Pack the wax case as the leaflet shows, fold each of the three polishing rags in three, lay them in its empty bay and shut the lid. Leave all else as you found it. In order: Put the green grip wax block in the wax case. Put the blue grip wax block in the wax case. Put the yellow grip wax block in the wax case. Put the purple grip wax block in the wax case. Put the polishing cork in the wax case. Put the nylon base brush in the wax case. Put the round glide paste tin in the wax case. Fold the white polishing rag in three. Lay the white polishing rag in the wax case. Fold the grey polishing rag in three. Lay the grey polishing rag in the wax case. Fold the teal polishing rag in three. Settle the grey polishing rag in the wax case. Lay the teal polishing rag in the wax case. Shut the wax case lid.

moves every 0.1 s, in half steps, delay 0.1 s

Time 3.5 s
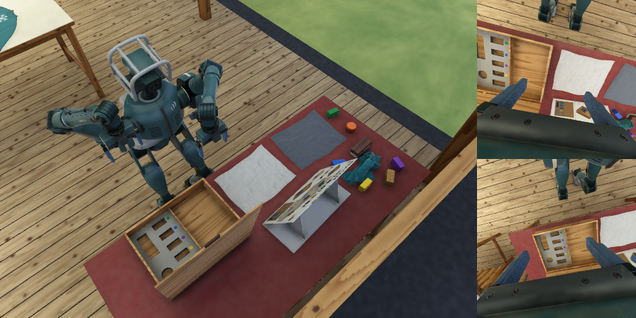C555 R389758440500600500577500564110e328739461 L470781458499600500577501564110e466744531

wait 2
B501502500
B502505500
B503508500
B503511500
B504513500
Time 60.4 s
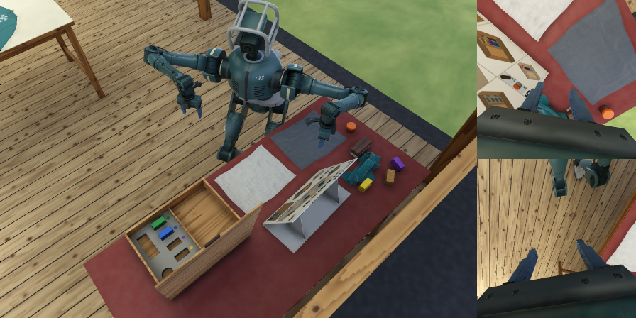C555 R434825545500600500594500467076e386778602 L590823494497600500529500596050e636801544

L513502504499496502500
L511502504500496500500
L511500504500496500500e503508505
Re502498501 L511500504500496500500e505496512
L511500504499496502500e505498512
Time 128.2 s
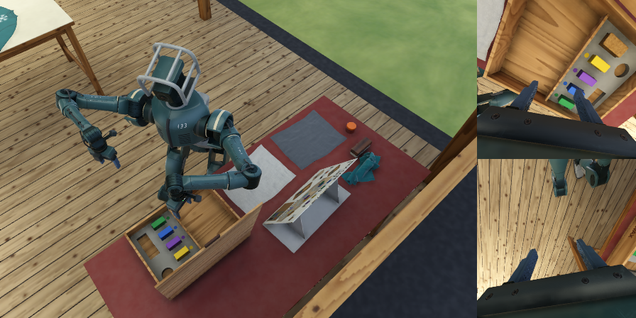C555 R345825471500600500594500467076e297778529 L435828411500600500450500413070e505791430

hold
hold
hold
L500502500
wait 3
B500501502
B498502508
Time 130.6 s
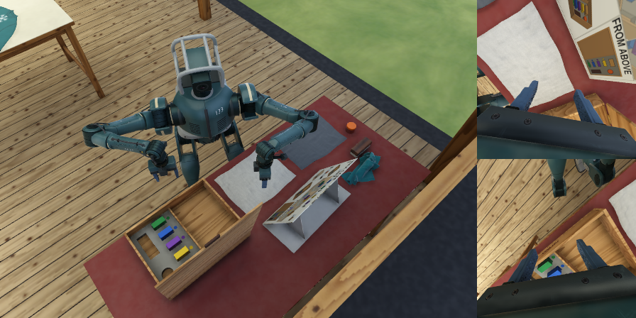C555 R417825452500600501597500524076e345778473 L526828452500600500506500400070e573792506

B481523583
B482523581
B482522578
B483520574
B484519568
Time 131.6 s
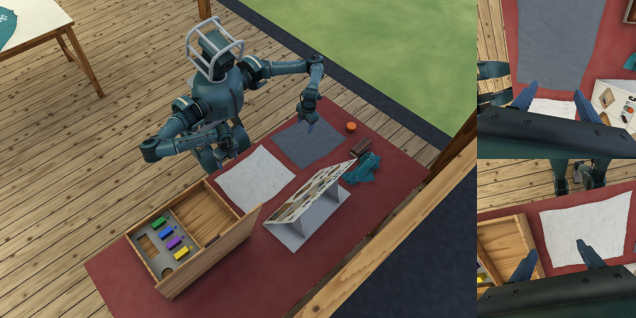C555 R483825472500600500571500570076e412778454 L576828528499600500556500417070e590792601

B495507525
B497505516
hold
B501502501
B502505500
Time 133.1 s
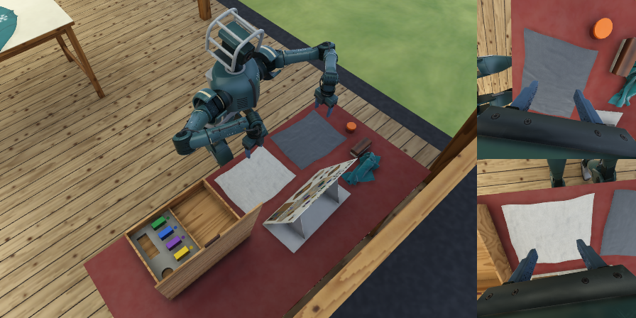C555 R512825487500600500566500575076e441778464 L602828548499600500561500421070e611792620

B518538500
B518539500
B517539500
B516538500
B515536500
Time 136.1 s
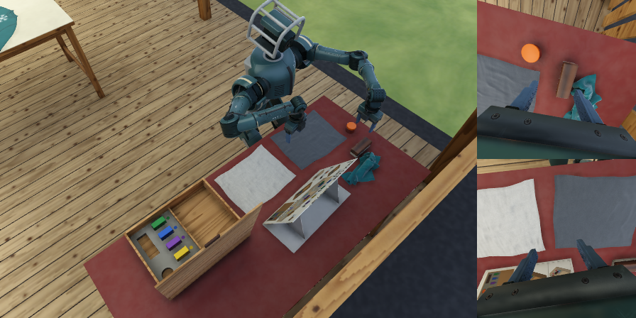C555 R558825507500600500566500575076e487778484 L651838526499600501564501423070e645793599

L504542468
L504528480
L502516492
L501506498
hold
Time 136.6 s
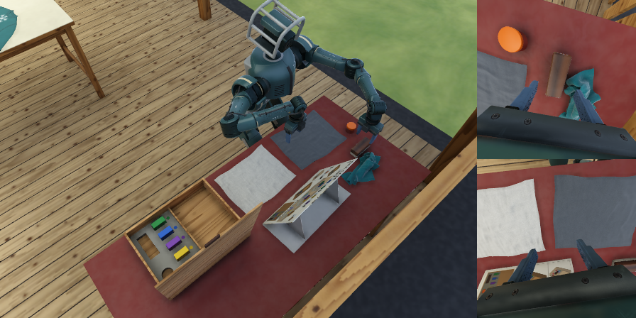C555 R558825507500600500566500575076e486778484 L652847518500600500564500423070e640798591

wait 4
L498498499
hold
hold
hold
L506510502500500500497
L509522505500498500496
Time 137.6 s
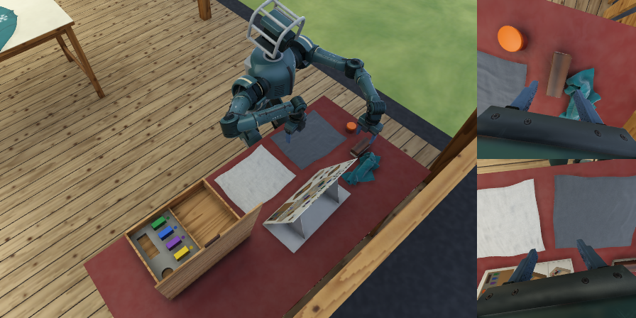C555 R558825507500600500566500575076e486778484 L652847518500600500564500423070e640798592

L513536511500498500496
L517544514500498500500
L517548514500498500496
L514548509
L508544507
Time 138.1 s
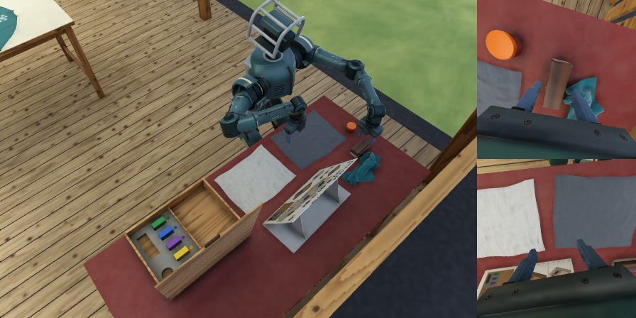C555 R558825507500600500566500575076e486778484 L655856520500600500565500424059e643802594

L504538501
L500528500
L500518500
L500510500501498498497
hold
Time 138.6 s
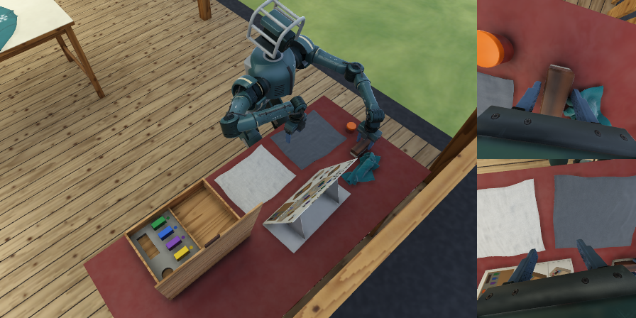C555 R558825507500600500566500575076e486778484 L656865521500600500565500424059e643807595

L500500500500500500500
hold
hold
hold
L498500499500500500494
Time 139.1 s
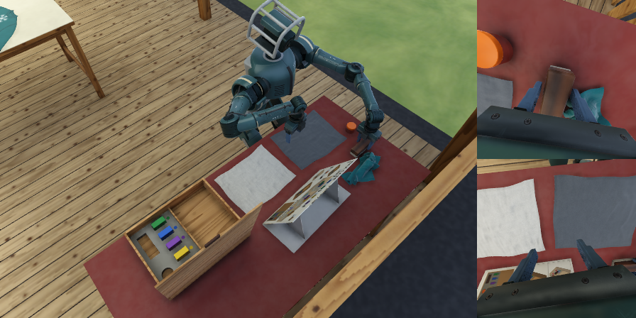C555 R558825507500600500566500575076e486778484 L656865521500600500566500425056e643807595

hold
L500500500500500500494
hold
L500500500500500500494
hold
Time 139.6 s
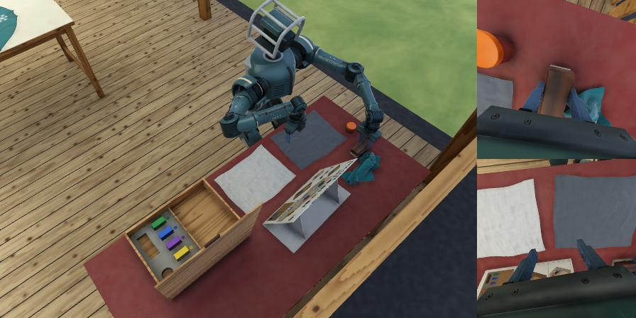C555 R558825507500600500566500575076e486778484 L656865521500600500566500425046e643807595

hold
hold
L500480500
L501458503
L502432507
L503420516500502500500
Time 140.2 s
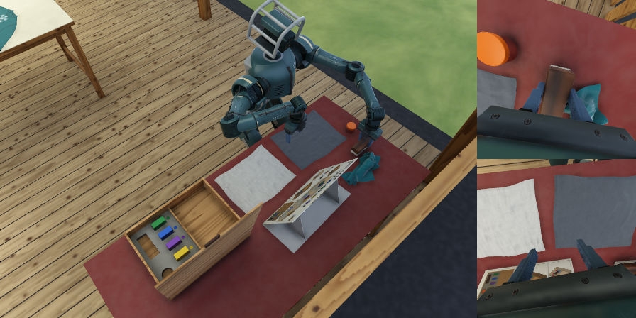C555 R558825507500600500566500575076e486778484 L656859522500600500566500425046e643805595

L509428530500514500500
L520446544502528501500
L527460555502534501500
L528466559500536500500
L529468561500536500500
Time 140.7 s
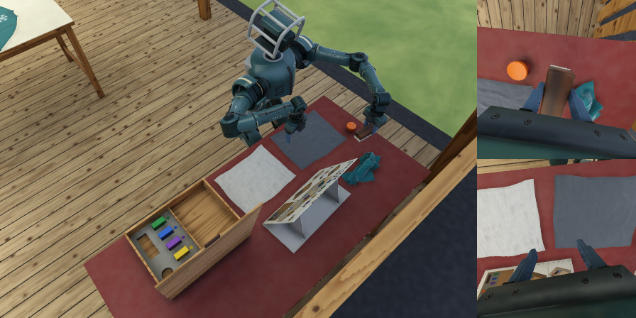C555 R558825507500600500566500575076e486778484 L661844532500600500550500413046e648797603

L529468561500536500500
L530468560500534500500
L528468559500534500500
L527470561502534501500
L525474560502536501500
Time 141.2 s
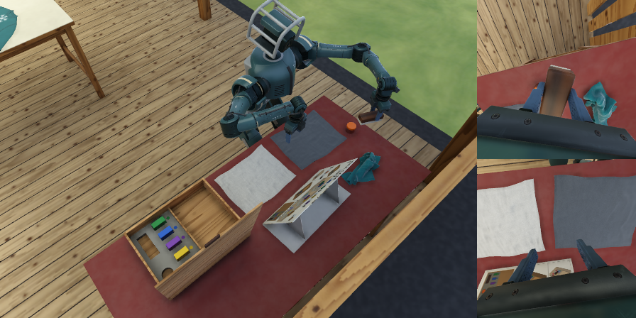C555 R558825507500600500566500575076e486778484 L668836547500600500520500402046e654794618

L521482561500536500500
L518490562500534500500
L516496562500534500500
L514498561502534501500
L514498563502536501500
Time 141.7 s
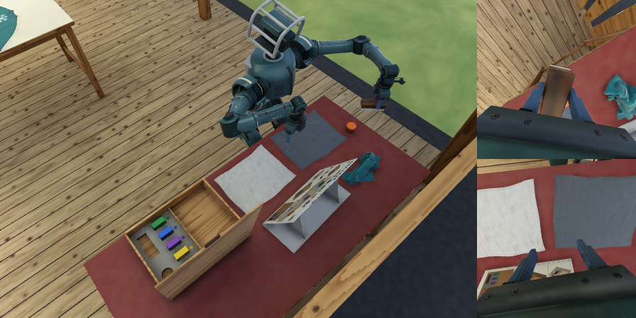C555 R558825507500600500566500575076e486778484 L673832564500600500488500401046e656794633

L514498563500536500500
L514498561500534500500
L514498561500534500500
L514498561500536500500
L514498563502534501500
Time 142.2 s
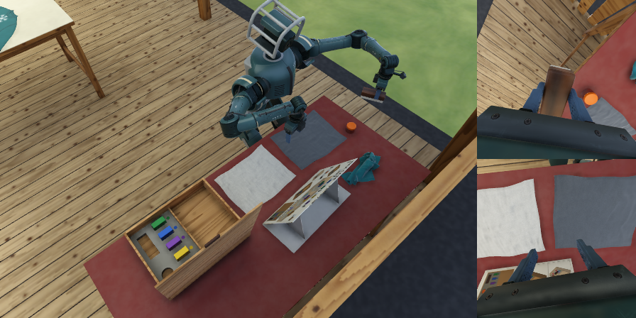C555 R558825507500600500566500575076e486778484 L677832582500600499454500411046e656796651

L512498556502530501500
L509498545500526500500
L506498533500520500500
L505498523500512500500
L503498511500506500500
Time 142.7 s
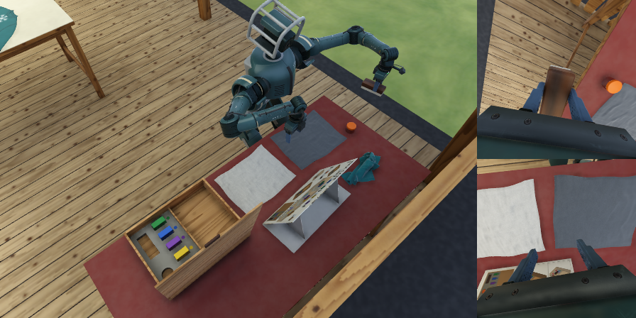C555 R558825507500600500566500575076e486778484 L679832592500600500437500422046e655797659

hold
L500500500
hold
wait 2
R516502509500496500500
R536504520499492497497
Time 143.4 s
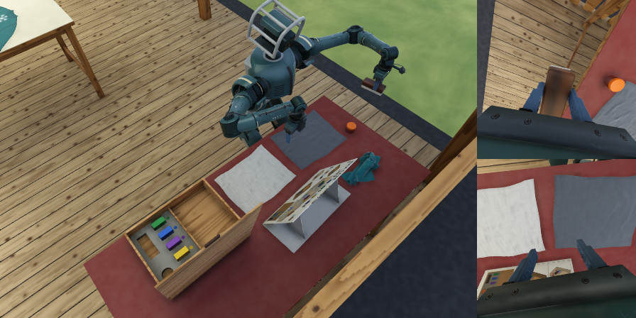C555 R558825507500600500566500575076e486778484 L680832593500600500436500423046e654797660

R559508531499486497500
R573510540497482495500
R580510544497480495500
R579510544497480495500e586478512
R580512544499480496500e585482516
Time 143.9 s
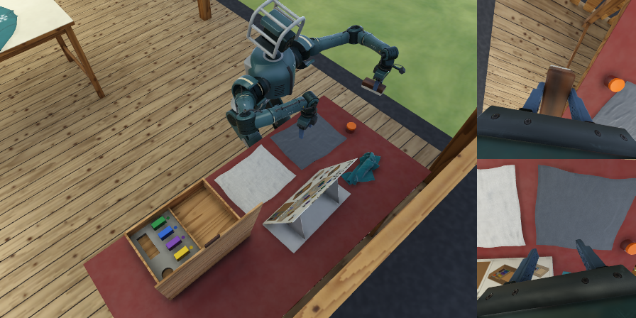C555 R575828516502600499555500584073e503773484 L680832593500600500436500423046e654797660

R580512544497482495497
R580510544497482495500
R579510544497480495500
R579512544499480496500
R580512544497480495500e576502532
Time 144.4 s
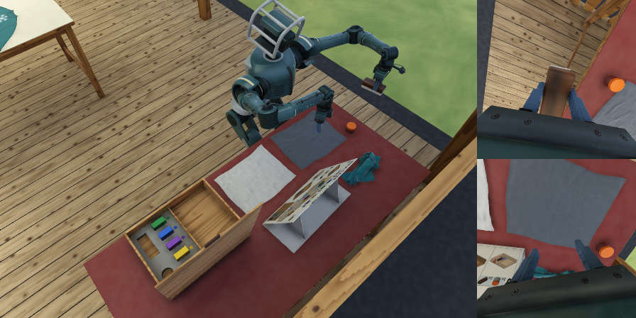C555 R596831527506600497539500592070e526771489 L680832593500600500436500423046e654797660

R580512544497480495500e574502538
R579514542497482495497e570508539
R576522539501482498500e573518542
R572530537501482503500
R572538537500482506500
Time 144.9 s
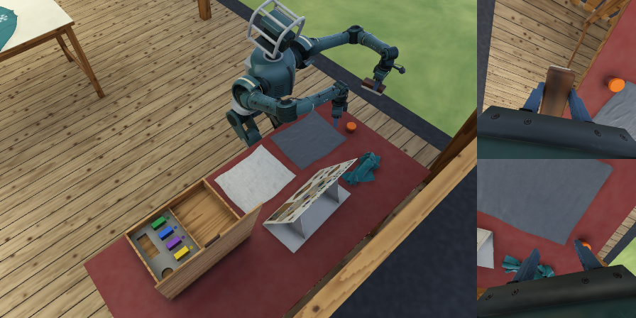C555 R617835538508600498523500597067e546773499 L680832593500600500436500423046e654797660

R570540537500482506500
R570540537500482506500
R569538534500482506500
R564534531501484504500
R551528524501486504500
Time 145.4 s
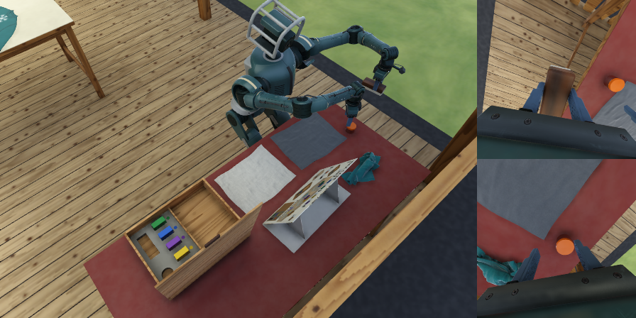C555 R635845548502600499507500600067e565784514 L680832593500600500436500423046e654797660

R538522518499490502500
R526514512499494502500
R513508506
hold
hold
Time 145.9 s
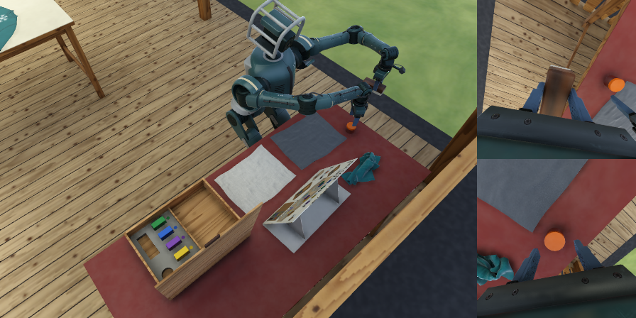C555 R643849552500600500500500600067e573791525 L680832593500600500436500423046e654797660

hold
hold
R501510498
R501522498e500504500
R501538498
R499546497
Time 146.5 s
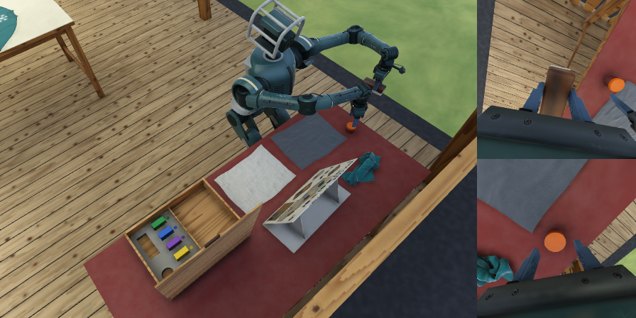C555 R643852551500600500500500600067e573792525 L680832593500600500436500423046e654797660

R499548496
R501540496
R501528498
R501518498
R501510498
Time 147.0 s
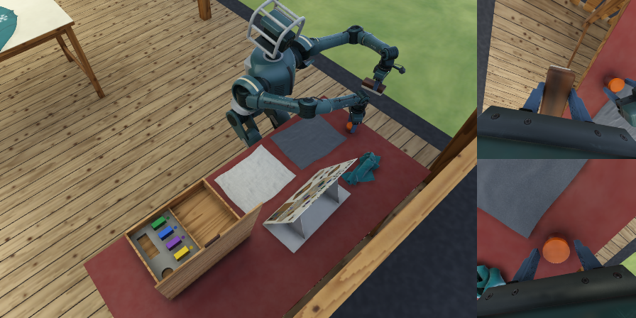C555 R643862551500600500500500600067e574797525 L680832593500600500436500423046e654797660

R500504500
hold
hold
hold
hold
R500498500501500498495
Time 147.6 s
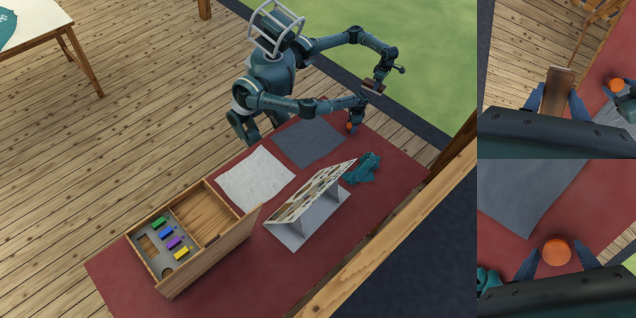C555 R643863551500600500500500600067e574797524 L680832593500600500436500423046e654797660

hold
R500500500500500500495
hold
R500500500500500500495
hold
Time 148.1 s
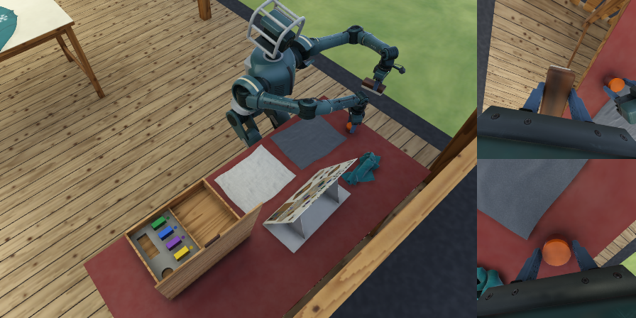C555 R643863551500600500500500600055e573797524 L680832593500600500436500423046e654797660

R500500500500500500495
hold
R500500500500500500495
hold
hold
hold
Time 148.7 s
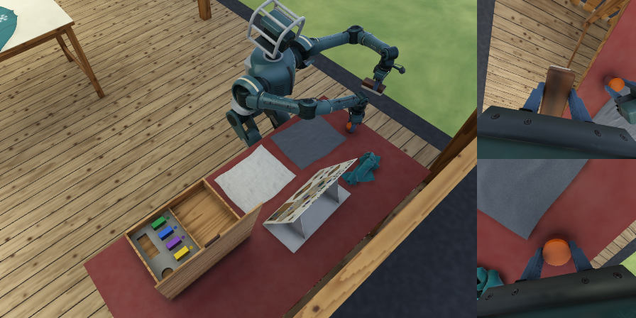C555 R643863551500600500500500600049e573797524 L680832593500600500436500423046e654797660

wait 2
R496482499500496500500
R494460498500494500500
R489434496500490500500e490456491
R482422492499486502500 L499498497
R470424476500482500500 L493500496
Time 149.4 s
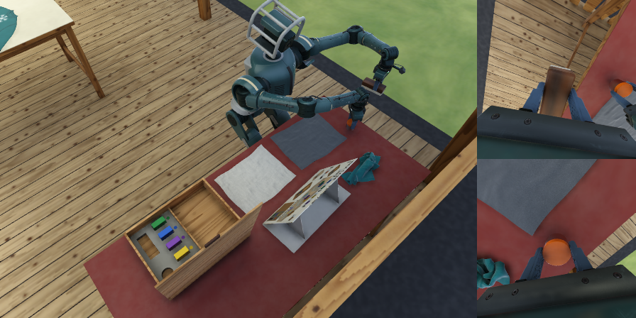C555 R641853550500600500495500600049e572793523 L680832593500600500436500423046e654797660

R456438461500476500500 L488500490
R445448449500474500500 L485500487
R442454444499472502500 L485498487
R441458442499472502500e443472442 L483498488e500492494
R441460442499472502500e440474445 L481498488
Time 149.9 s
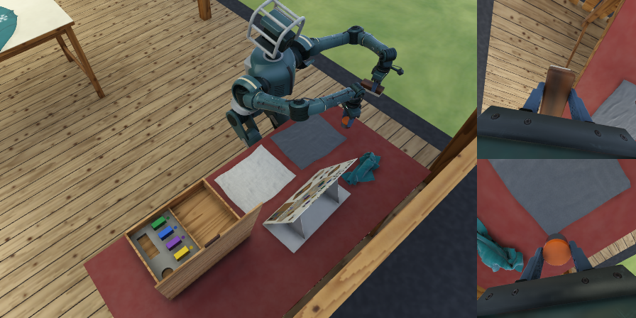C555 R629838539500600500473500596049e561783509 L677832590500600500436500423046e655797659

R444466438500472500500e441482448 L469500484
R451474434500474500500e444492453 L456500480500502500500
R457486430500476500500e448498459 L436500476
R464494428499476502500 L420498475502502501500
R465500424499476502500 L412500472502502501500
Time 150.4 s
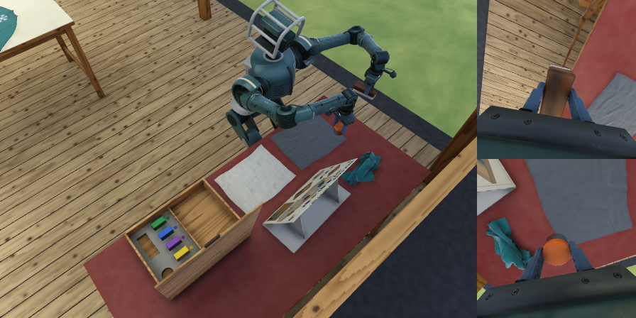C555 R616832522500600500450500587049e546779496 L665832585500600500435500424046e655796657

R468502423500476500500 L410500472500504500500
R468502421500476500500 L410500472499504502500
R467500425498476499500 L410500472
R472500435497478501500e464502482 L422500475499502502500
R476500444499482502500 L435500482500502500500
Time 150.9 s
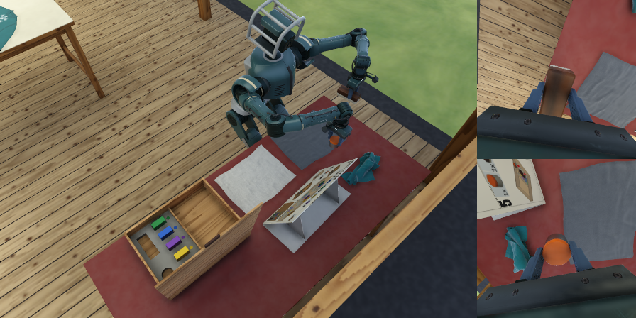C555 R607832502500600500433500574049e534782488 L642832578500600500433500425046e656794650

R483500459500488500500 L452500487
R488500471500492500500 L468500490
L483498495
R499498496498498499500
L500500500
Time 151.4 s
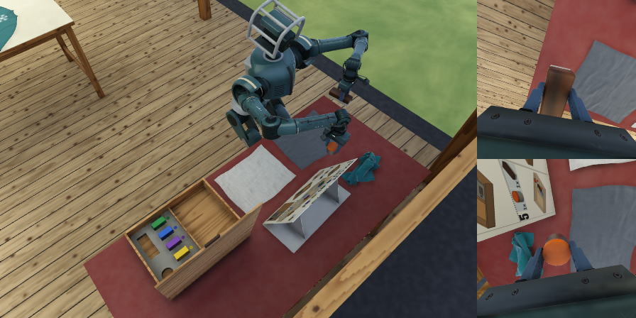C555 R604832494500600500426500568049e529783485 L632832575500600500433500426046e657793643

R500500500500500500500
hold
hold
B500499500
B499496499
B498492498
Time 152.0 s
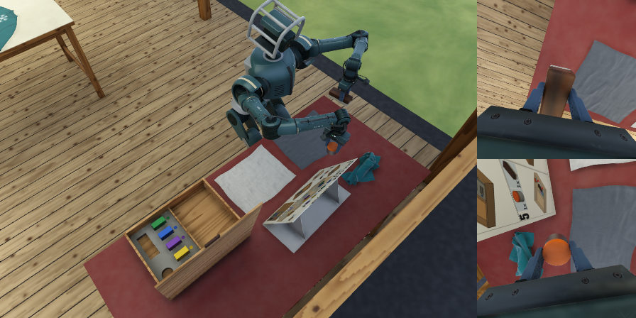C555 R604832494500600500426500568049e529783485 L632832575500600500433500426046e656793643

B496488497
B495484496
B494479495
B494476494
B493473493
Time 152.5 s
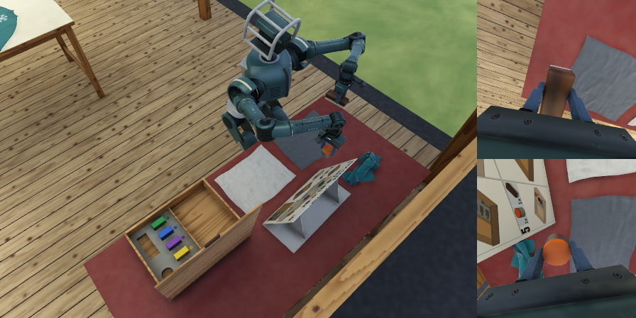C555 R597832489500600500427500568049e522783482 L626832570500600500432500427046e651793638

B492470492
B491467492
B490465491
B490463491
B489462490
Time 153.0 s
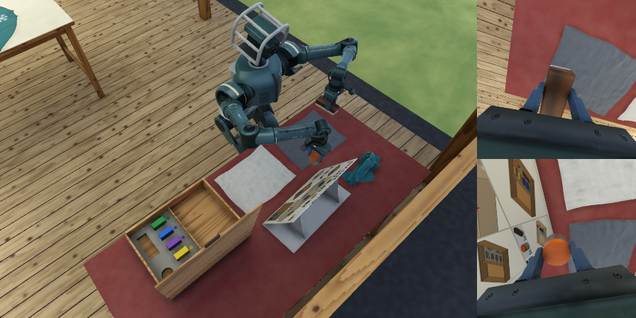C555 R577832477500600500429500571049e500783471 L609832557500600500430500429046e634793623

B489461490
B489461490
B489460490
B489461490
B490462490
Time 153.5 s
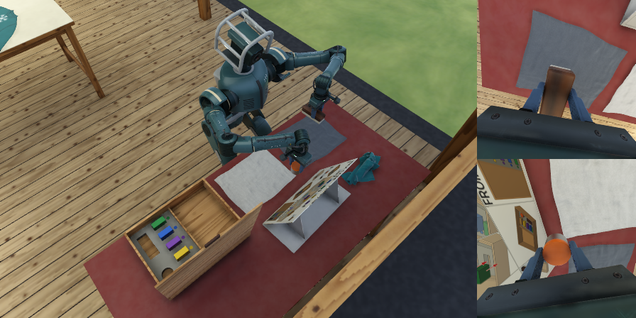C555 R556832466500600500432500573049e481783463 L591832544500600500427500431046e620793611

B490464491
B491465491
B491468492
B492470493
B492473493
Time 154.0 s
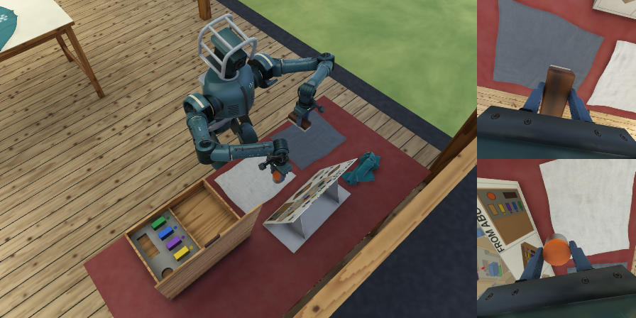C555 R535832455500600500434500575049e460783455 L572832532500600500425500434046e604793597

B493476494
B494480495
B496484496
B497488497
B498492498
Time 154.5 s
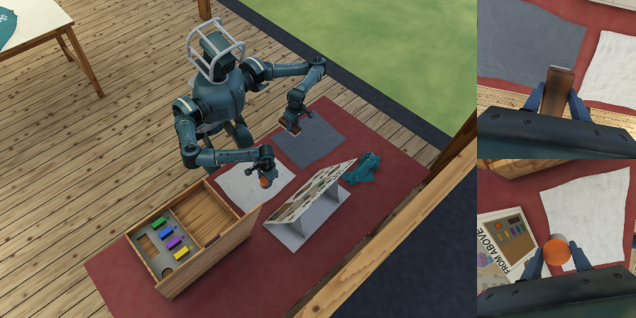C555 R521832448500600500436500577049e446783450 L560832525500600500424500435046e593793590

hold
B500499500
B500497500
B500494500
B500491500
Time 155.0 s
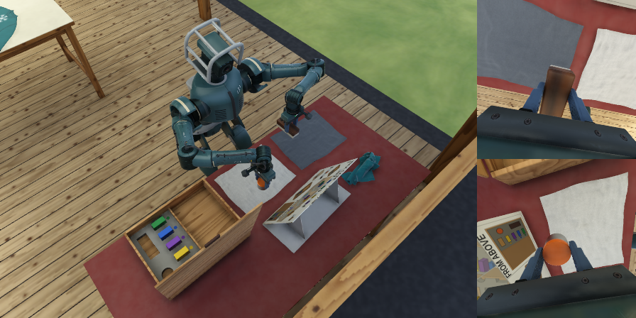C555 R519832447500600500436500577049e444783449 L558832524500600500423500436046e591793588

B500489500
B500487500
B500484500
B500482500
B500479500
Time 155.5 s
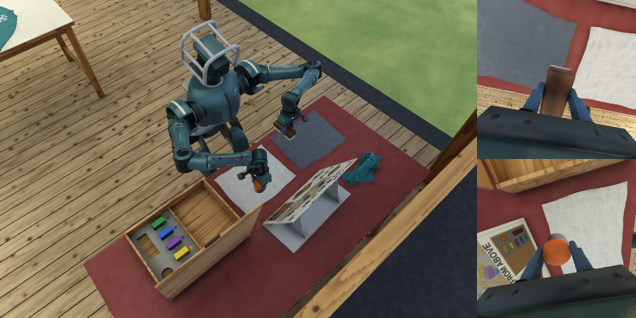C555 R514832443500600500436500577049e439783445 L553832520500600500423500436046e586793584

B501477499
B501475500
B500473500
B500471500
B500469500
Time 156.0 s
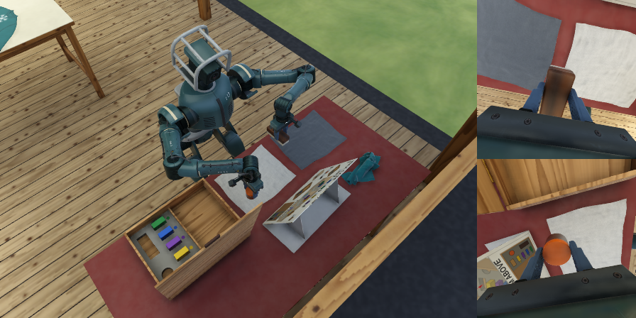C555 R504832434500600500436500577049e427783435 L542832510500600500423500436046e574793574

B500467500
B500466500
B500465500
B501463500
B501462500
